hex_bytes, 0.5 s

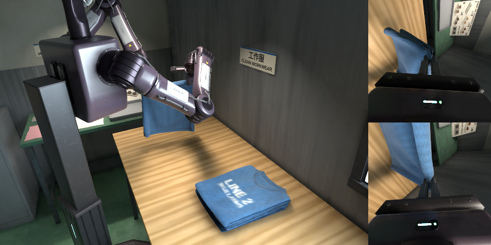R -1 414 1340, -11 67 74, -11 -74 66, 7. L -232 415 1306, -10 67 74, -10 -74 66, 7. Base. Camera 842, -3 44 90, 100 6 0

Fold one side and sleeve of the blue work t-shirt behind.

7F87FB7FD7FA804805FFF7F87FC7FC7FA803804FFA7BB50243C
